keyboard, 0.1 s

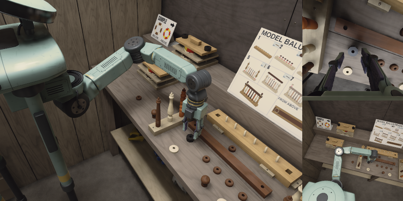R 167 705 711, -1 100 0, 77 0 -64, 48. Base. Camera 763, 0 61 79, 100 0 0

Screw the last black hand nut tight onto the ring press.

> d1 f7 q1
